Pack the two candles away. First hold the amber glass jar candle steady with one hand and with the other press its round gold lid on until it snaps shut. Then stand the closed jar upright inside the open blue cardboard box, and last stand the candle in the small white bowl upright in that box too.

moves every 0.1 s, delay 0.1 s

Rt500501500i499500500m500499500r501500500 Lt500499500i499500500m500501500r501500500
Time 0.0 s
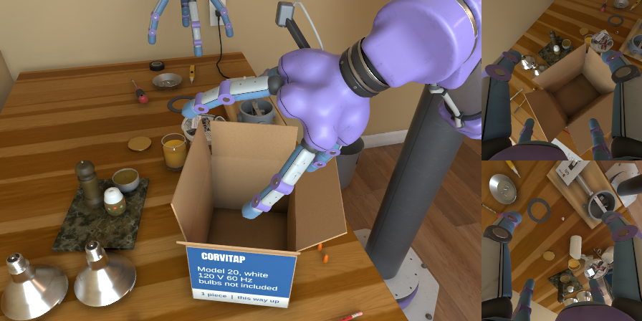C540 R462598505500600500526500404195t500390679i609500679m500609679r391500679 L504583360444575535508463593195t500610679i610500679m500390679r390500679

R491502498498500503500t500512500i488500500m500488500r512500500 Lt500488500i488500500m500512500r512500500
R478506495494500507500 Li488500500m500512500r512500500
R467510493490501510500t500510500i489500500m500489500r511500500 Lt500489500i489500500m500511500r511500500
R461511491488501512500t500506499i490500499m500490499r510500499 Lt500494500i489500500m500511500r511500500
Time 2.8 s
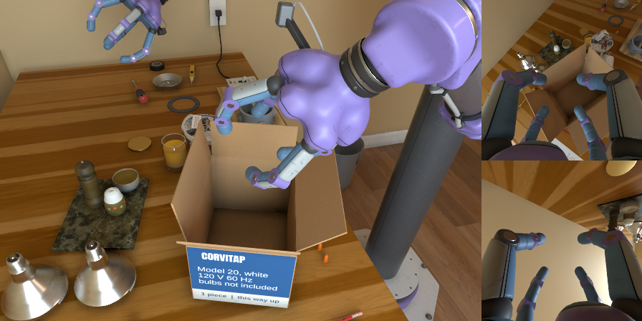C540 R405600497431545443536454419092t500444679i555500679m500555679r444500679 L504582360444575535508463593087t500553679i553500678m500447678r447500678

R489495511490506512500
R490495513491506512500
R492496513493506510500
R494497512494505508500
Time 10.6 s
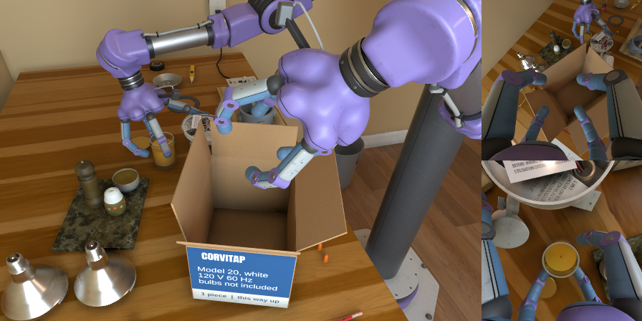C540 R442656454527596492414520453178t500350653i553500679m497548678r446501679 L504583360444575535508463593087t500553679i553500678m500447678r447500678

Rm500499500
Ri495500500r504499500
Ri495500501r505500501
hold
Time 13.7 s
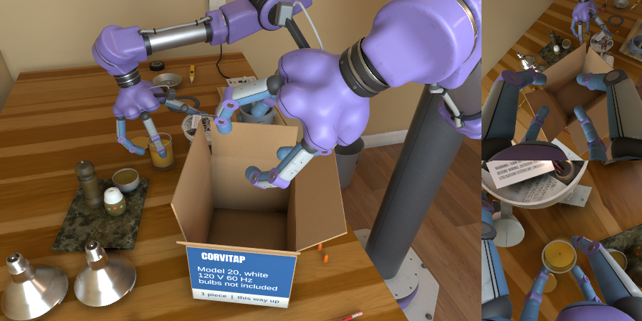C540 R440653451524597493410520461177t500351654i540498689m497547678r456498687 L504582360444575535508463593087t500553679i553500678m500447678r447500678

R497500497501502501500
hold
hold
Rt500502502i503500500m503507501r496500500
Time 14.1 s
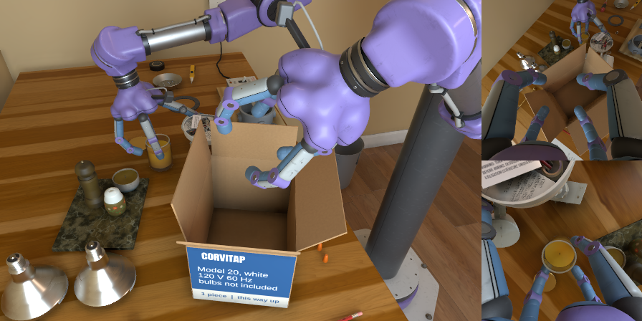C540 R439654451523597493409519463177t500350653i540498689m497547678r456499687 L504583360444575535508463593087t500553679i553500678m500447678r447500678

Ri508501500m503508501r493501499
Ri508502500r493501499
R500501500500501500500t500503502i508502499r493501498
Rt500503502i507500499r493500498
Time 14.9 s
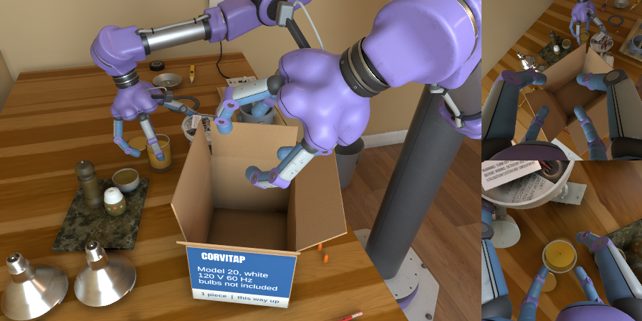C540 R439653451524597493409520463184t500351654i554499688m500555679r447500684 L504583360444575535508463593087t500553679i553500678m500447678r447500678

Rt500498498i498500498
Rt500504503i504500498r499500498
Ri507501498r496500498
Rt500504504i507501498r495500498
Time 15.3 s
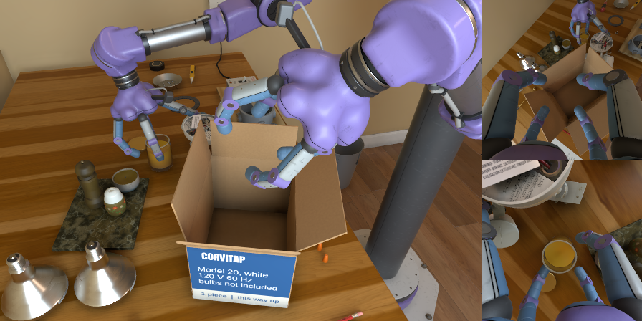C540 R439654451523597493409520463185t500350653i556499685m500555679r447500682 L504582360444575535508463593087t500553679i553500678m500447678r447500678

R500494500t500547525i497501494m500498500r500500497
R499484500t500552525
R500476500501496501500i495500496
R500476497502490503500t500524511i488500498m500496499r508500498
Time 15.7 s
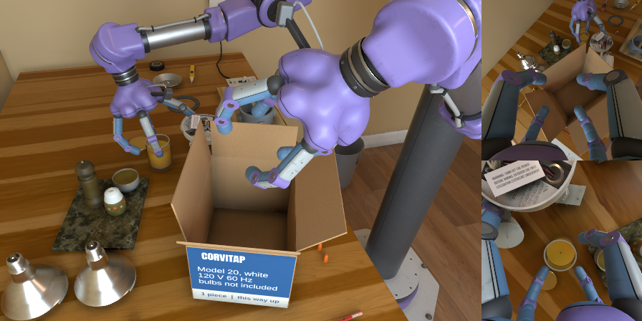C540 R439648452525597494410521463151t500383673i553500679m500553679r447500679 L504582360444575535508463593087t500553679i553500678m500447678r447500678

R501482496503486504500t500516504i491500498m500491498r509500498
R501486498503485503500t500511502i492500498m500490498r509500498
R502492499504485502500t500512501i496500498m500492498r506500498
R502494499504484502500t500509499i508500501m500507501r492500501
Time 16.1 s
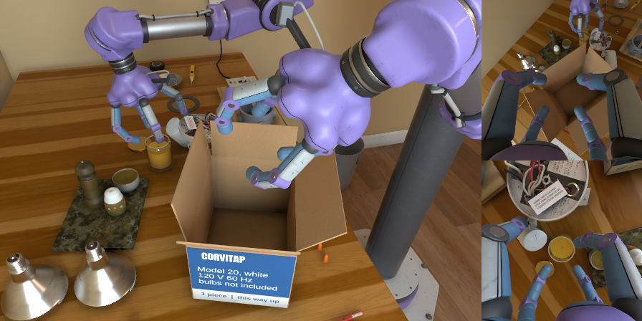C540 R439641451521598503418519446118t500407680i544500677m500545677r456500677 L504582360444575535508463593087t500553679i553500678m500447678r447500678

R503495499504484503500t500518499i509500502m500509502r491500502
R502495500504485503500t500517499
R502496499504487502500t500515499
R502496499503490501500t500511499
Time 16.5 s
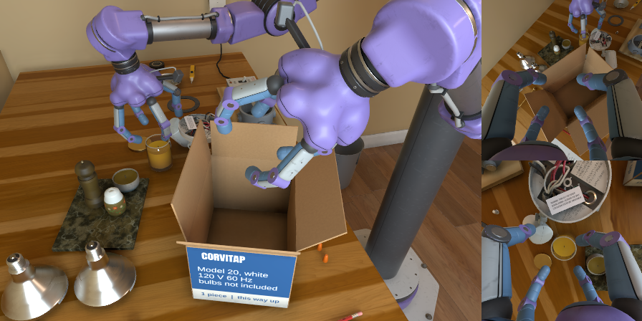C540 R440639451515598512431520430106t500426679i552500679m500552679r448500679 L504583360444575535508463593087t500553679i553500678m500447678r447500678

R502498500502493500500t500512500
Rt500512500
R500500499t500512500
Rt500504499i493500498m500493498r507500498
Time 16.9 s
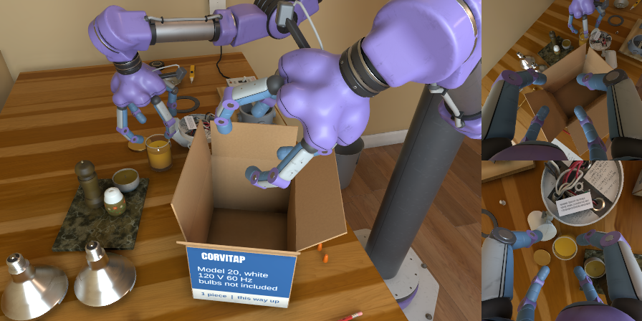C540 R441638451514598516437521425092t500440679i552500679m500552679r448500679 L504582360444575535508463593087t500553679i553500678m500447678r447500678

Rt500510497i483500495m500483495r517500495
R500502500t500503499i497500499m500497499r503500499
R500511500500500501500t500509498i493500498m500493498r507500498
R500521500t500498502i511500503m500511503r489500503
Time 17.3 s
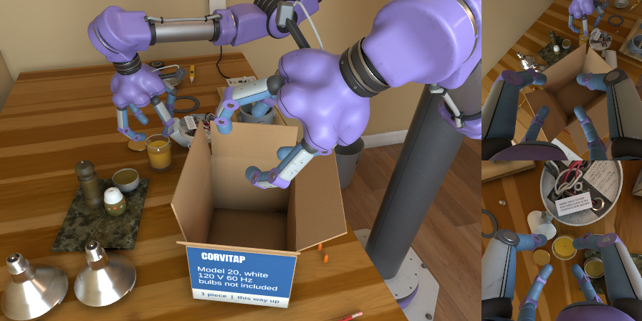C540 R440639451514598516437521425075t500449677i543500676m500543676r457500676 L504583360444575535508463593087t500553679i553500678m500447678r447500678

R500529500t500498502
R499531500
R500529500
R501527501t500496501
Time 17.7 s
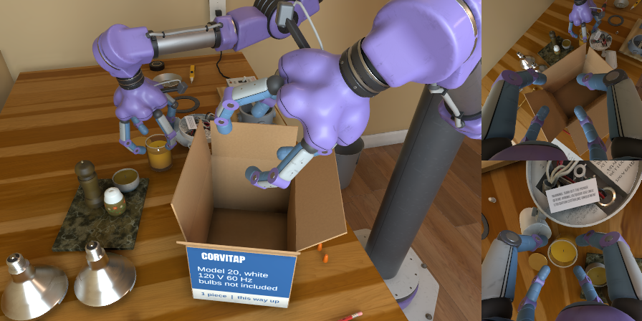C540 R440650451514598516437521425082t500450678i551500679m500552679r449500679 L504582360444575535508463593087t500553679i553500678m500447678r447500678

R500516501i501500500
R499505500t500497501
hold
hold
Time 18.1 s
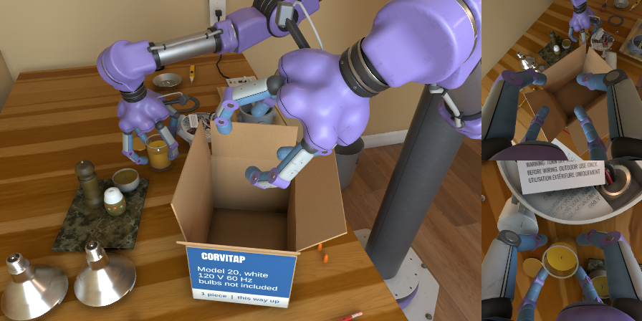C540 R441656451513598516437521425085t500447679i552500679m500552679r448500679 L504583360444575535508463593087t500553679i553500678m500447678r447500678

Rt500498500
hold
Rt500505500i495500500m500496500r505500500
hold
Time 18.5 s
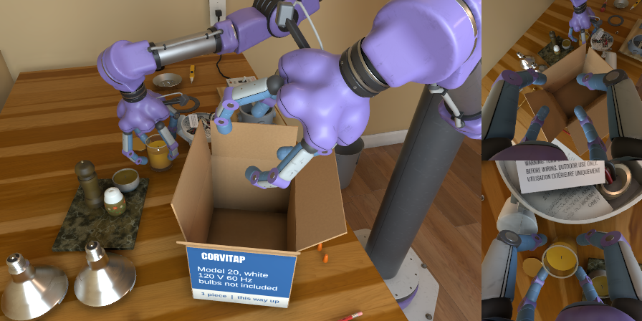C540 R441656451513598516437521425085t500448679i552500679m500552679r449500679 L504583360444575535508463593087t500553679i553500678m500447678r447500678

Rt500505500m500496500
Rt500506500i495500500m500496500r505500500
Rt500505500i495500500m500496500r505500500
Rt500505500m500496500
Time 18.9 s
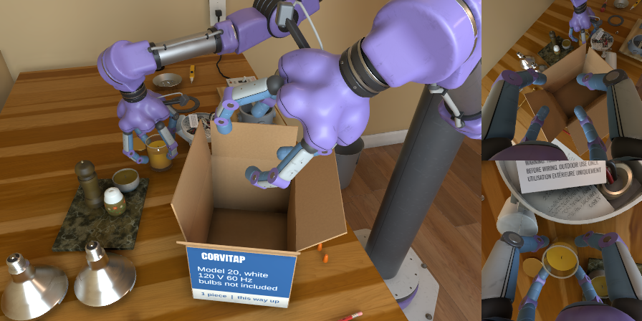C540 R440656451513598516437521425072t500455679i545500679m500547679r455500679 L504583360444575535508463593087t500553679i553500678m500447678r447500678

Rt500501500i495500500m500496500r505500500
Ri495500500m500496500r505500500
Ri500499500m500496500
Rt500502499i498500499m500499499r501500499
Rt500510497i488500496m500490497r511500496
Rt500516494i478500491m500481492r521500491
Rt500520492i472500488m500474489r527500488
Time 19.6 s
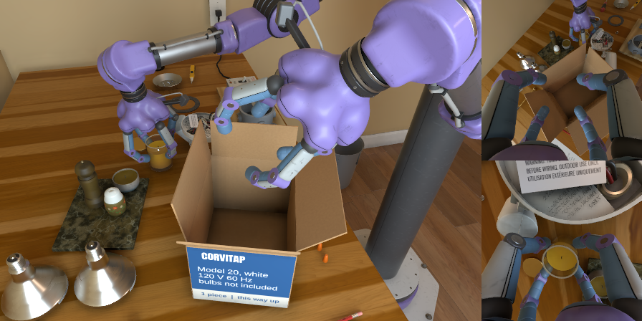C540 R441656451513598516437521425065t500458679i542500679m500542678r459500678 L504583360444575535508463593087t500553679i553500678m500447678r447500678

hold
hold
hold
R500489500 L499495501502500501500
R500478499499500500500 L499490502505501502500
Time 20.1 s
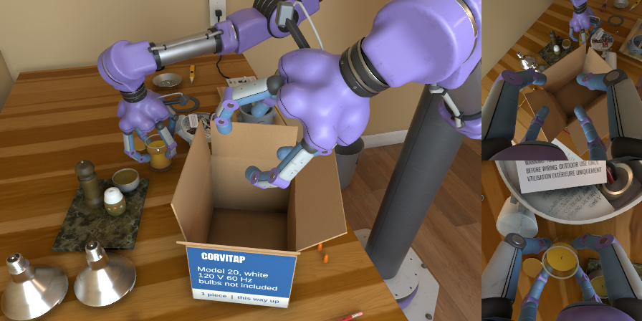C540 R441655451513598516437521425064t500458678i541500678m500542678r460500678 L504582361443574536508462592087t500553679i553500678m500447678r447500678

R499466495495498500500 L498487504509501504500
R499460491490496499500 L497487506512502506500
R498452486484493499500 L496488509515502508500
R499448483479492498500 L495487510518503509500
